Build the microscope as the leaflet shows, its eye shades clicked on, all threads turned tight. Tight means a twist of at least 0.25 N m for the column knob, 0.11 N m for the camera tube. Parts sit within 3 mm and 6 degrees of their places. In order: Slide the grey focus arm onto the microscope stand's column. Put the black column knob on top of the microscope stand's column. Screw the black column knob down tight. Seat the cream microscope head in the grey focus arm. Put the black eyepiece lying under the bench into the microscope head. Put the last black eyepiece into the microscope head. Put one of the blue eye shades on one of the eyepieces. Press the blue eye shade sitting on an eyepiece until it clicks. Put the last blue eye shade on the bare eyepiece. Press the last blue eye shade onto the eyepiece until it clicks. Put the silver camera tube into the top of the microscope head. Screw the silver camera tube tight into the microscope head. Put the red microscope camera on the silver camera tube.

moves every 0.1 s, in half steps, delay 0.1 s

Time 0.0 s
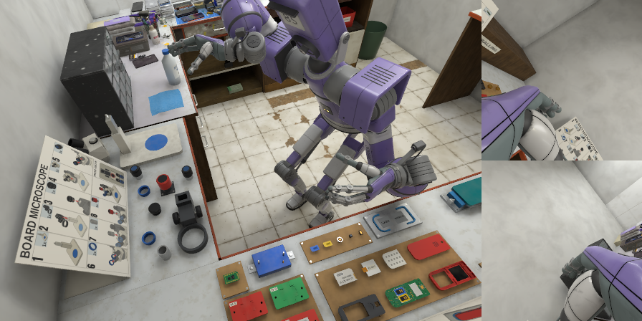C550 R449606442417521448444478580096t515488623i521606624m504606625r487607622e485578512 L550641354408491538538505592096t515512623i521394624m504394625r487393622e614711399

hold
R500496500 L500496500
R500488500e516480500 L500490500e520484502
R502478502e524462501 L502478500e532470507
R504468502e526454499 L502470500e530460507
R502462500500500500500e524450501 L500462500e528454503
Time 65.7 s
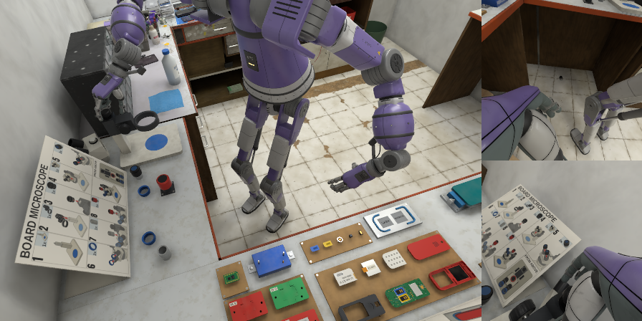C550 R373652440485597483435477428041t515509624i515588625m507543574r490540566e399581536 L584722412491577563580468550096t515512623i521394624m504394625r487393622e600625441

R478474504518500482500
R478474506518500482500
R478476506516500484500i500499500
R488486504510500490500
hold
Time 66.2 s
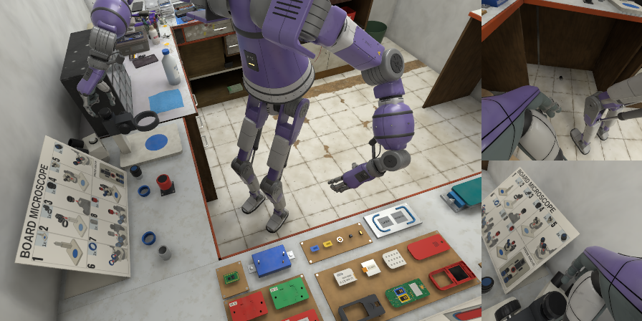C550 R367645442500600499433499426040t515509624i515585626m507543574r490540566e397577532 L584722412491577563580468550096t515512623i521394624m504394625r487393622e600625441

hold
R500500500
hold
Rt500498500i501503500m499500504
Rt500491501i503510501m499504522
Rt500484500i506516500m498525543
Rt500482499i506515499m500549544
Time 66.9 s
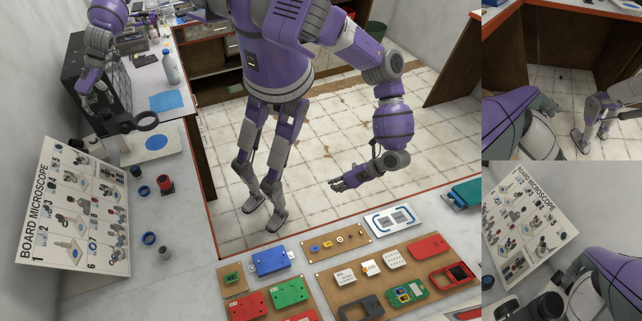C550 R367645442500600500433500426049t515504625i517591626m506544588r490540566e397577532 L584722412491577563580468550096t515512623i521394624m504394625r487393622e600625441

Rt500487498i506511498m499558528
Rm502537508
Ri502503499m501520500
Rm501507500
R500500500500494500500t500502501i500495501m501495501
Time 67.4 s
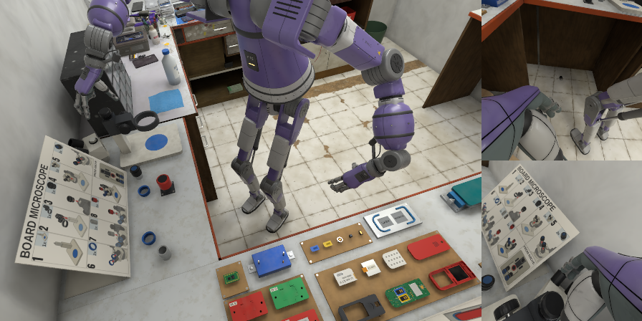C550 R367645442500600500433500426096t515488623i524605624m506604625r490540566e397577532 L584722412491577563580468550096t515512623i521394624m504394625r487393622e600625441

R500500502500470500500t500508501i500489501m501487500
R500500502502446500500t500511501i500485501m500488500
R500500502500434500500t500514501i500488500m500489500e500492500
R500500500498436500500i500489500m500488500
R500502500498460500500i500496500m500489500
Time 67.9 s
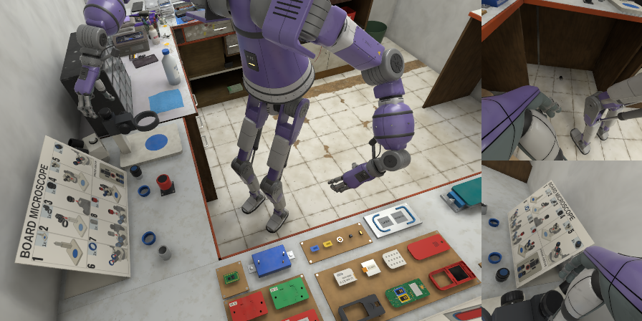C550 R367645443500600500467500406073t515501626i524589625m506590625r490540566e397576533 L584722412491577563580468550096t515512623i521394624m504394625r487393622e600625441

R502508500500484500500t500503498i500495500m500495500
R502510500t500508499i500496500m500498500e500510500
R500512500t500501500i500498500m500498500
R500512502t500506500i500495499m500495499r500501498
R500512500t500503500i500499500m500499500r500500501
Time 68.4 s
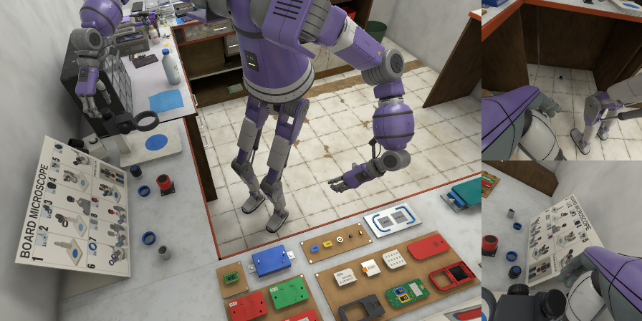C550 R367647443500600500479500402059t515508624i524582626m506581625r490540566e397578532 L584722412491577563580468550096t515512623i521394624m504394625r487393622e600625441

R500512500t500506500i500498500m500499500r500500501
R500512500t500502500i500501500m500502500
R500512500
R500510500i500501500
R500506500
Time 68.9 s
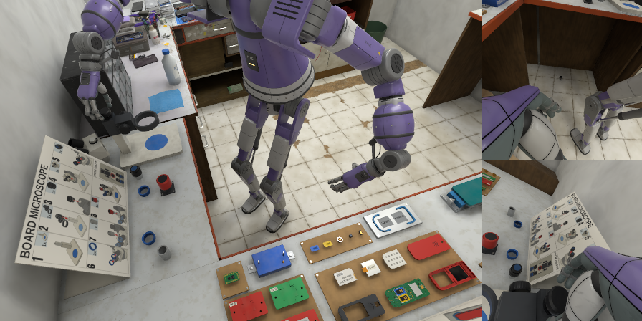C550 R367651443500600500478500402053t515513624i524581625m506581625r490540566e397578532 L584722412491577563580468550096t515512623i521394624m504394625r487393622e600625441

hold
hold
hold
Rt500505500i500495500m500496500
hold
Rt500505500i500495500m500496500
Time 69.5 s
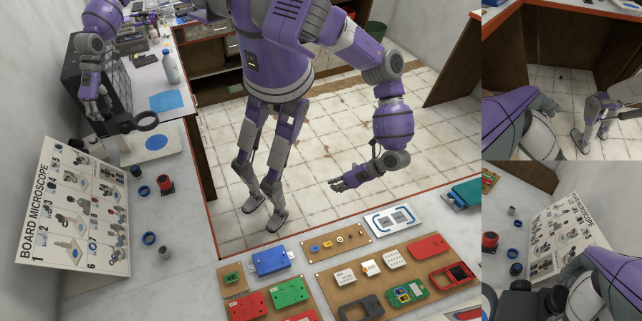C550 R367651443500600500479500402047t515516625i524578625m506578625r490540566e397578531 L584722412491577563580468550096t515512623i521394624m504394625r487393622e600625441

Rt500504500i500495500m500496500
Rt500504500i500495500m500496500
Rt500504500i500495500m500496500
Rt500504500i500495500m500496500
Rt500504500i500495500m500496501
Rt500501500i500499500m500501500
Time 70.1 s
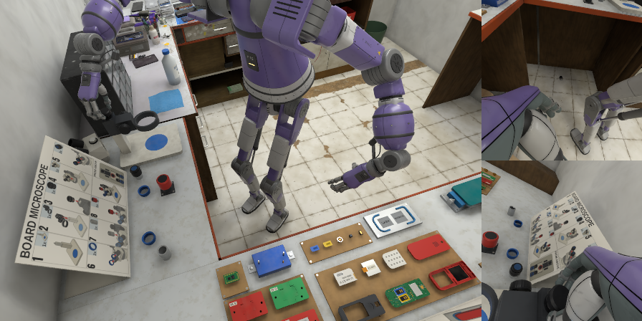C550 R367651442500600500479500402035t515522625i524571625m506572625r490540566e397578531 L584722412491577563580468550096t515512623i521394624m504394625r487393622e600625441

Rt501514497i499494498m500495498r500500499
Rt502527492i498487497m499488496r500500497
Rt503537486i498482495m499483494
Rt503535487i498482495r500500497
Rt503536486i498480494m500483493r500500497
hold
Rr500500497
hold
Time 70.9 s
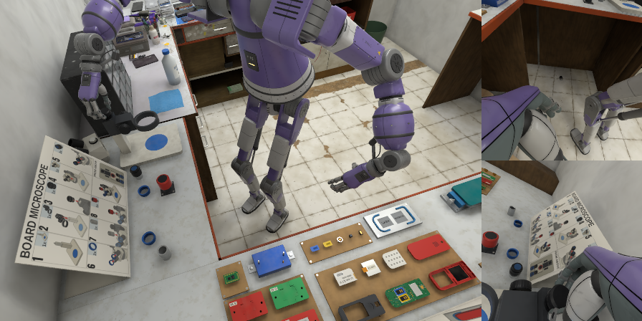C550 R367651443500600500478500402032t515524624i524570625m506571625r490540561e397578532 L584722412491577563580468550096t515512623i521394624m504394625r487393622e600625441

R500500500500514500500m500483494r500501497
R500500500502540500500
R500500500502558500500
R500500500500564500500t505535486r500501498
R500500500498566500500t505532488i497483495m499484494
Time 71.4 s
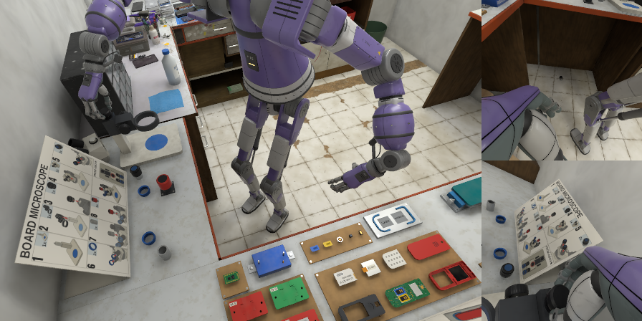C550 R368651443500600501450501413032t513524624i525570625m507571625r490541558e397579532 L584722412491577563580468550096t515512623i521394624m504394625r487393622e600625441

R500500500500566500500t506535486i497481494m499482493
R500500500500566500500t506532488i497482495m499483494r500501499
R500500500500566500500t505527491i497485496m499486495
R500500500500566500500t505525492i497486496m499487496
R500500502500568500500
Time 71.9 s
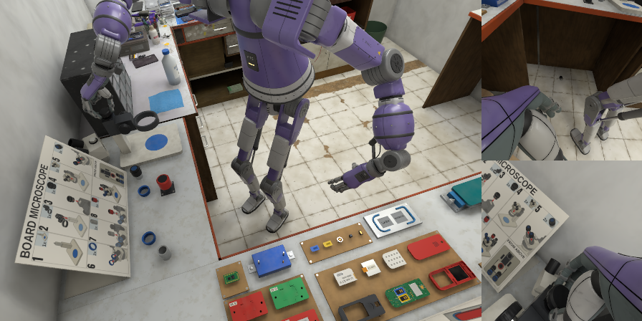C550 R368651442500600500409500458032t514524624i524570625m507571625r490543556e394579524 L584722412491577563580468550096t515512623i521394624m504394625r487393622e600625441

R500500502500566500500t506529490i497484495m499485495
R500500502502566498500t507532489i497482495m499483494
R500498502502556498500t506534488i497481495e487496446
R500498502502538500500
R500498502500526500500t505535486i497480494m500482493
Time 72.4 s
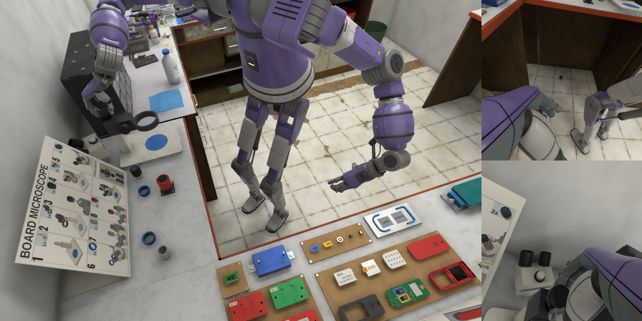C550 R367651442501600500401501512032t515524624i524570625m506571625r490543556e390580511 L584722412491577563580468550096t515512623i521394624m504394625r487393622e600625441

R502500502500522500500
R502500502500522500500
R500500502500494500500
hold
hold
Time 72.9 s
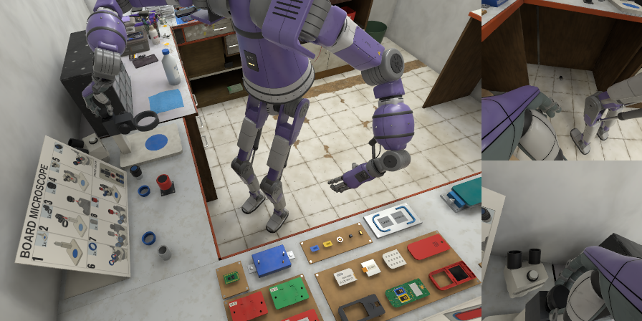C550 R367651442500600500402500521032t515524624i524570625m506571625r490543556e390580510 L584722412491577563580468550096t515512623i521394624m504394625r487393622e600625440

R500500500
hold
R500500500500508498500
R500500500500530498500
R500500500500540500500
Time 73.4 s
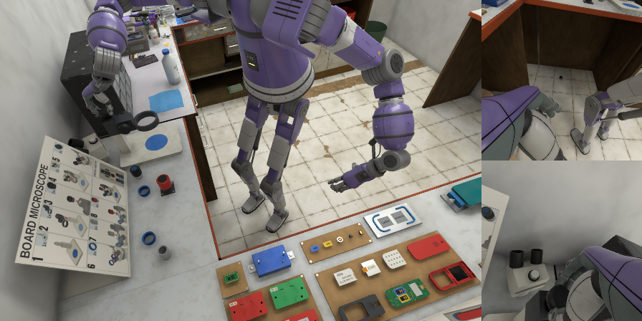C550 R367651442501600499405501530032t514524624i524570625m506571625r490543556e389581507 L584722412491577563580468550096t515512623i521394624m504394625r487393622e600625441

R502500500500526500500
R502498502t509536486
hold
hold
R500500500500510500500t510536486
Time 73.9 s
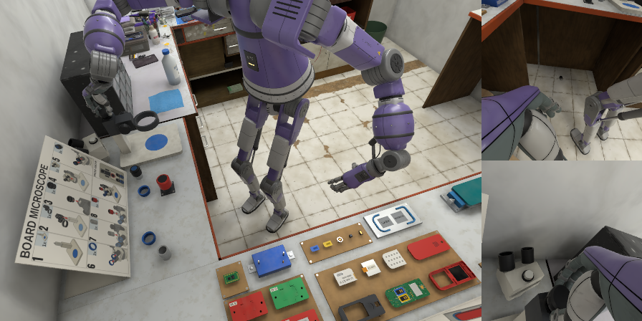C550 R367651442500600499408500540031t512524624i524569625m507571625r490543556e389581504 L584722412491577563580468550096t515512623i521394624m504394625r487393622e600625441

R500500500500522500500
R500498500500534500500e499498470
R500498500500540498500t512536486
R500500500500530498500
hold
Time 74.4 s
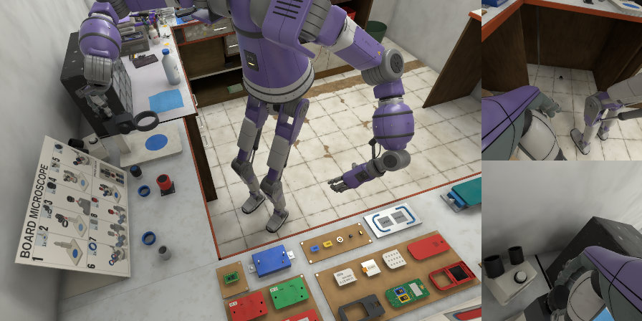C550 R367651442500600499422501562031t511524624i524569625m507571625r490543556e389582498 L584722412491577563580468550096t515512623i521394624m504394625r487393622e600625440

hold
Rt511528491i498486496m499486495
R502498500500504500500t504510498i499495499m499495499
Rt500499500i500501500m500501500
R500500500500502500500t500499500i499501500m500501500
Rt501498500i499502500m500501500
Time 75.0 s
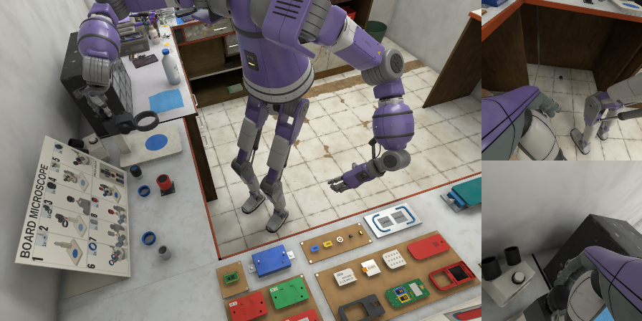C550 R367651442500600499423500563034t510522624i525570626m507573625r490543556e389582498 L584722412491577563580468550096t515512623i521394624m504394625r487393622e600625440

R502494500t501498500i499502500m500502500
R500466500t502494500i500505500m500505500r500499502
R500440500t503490500i500512500m500511500r500499505
R500454500t503491500r500499505
R500484500t503494500i499506500m499505500r500499505
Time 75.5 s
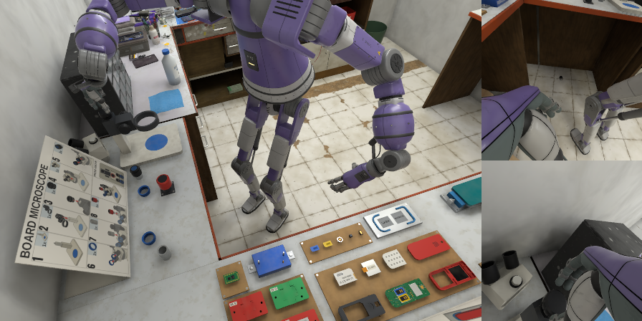C550 R367643442500600499423500564051t512514624i524579626m507581625r490542559e389579499 L584722412491577563580468550096t515512623i521394624m504394625r487393622e600625440

Rt502498500m499499500r500499505
R500500500500498500500r500499505
Rm500499500
hold
hold
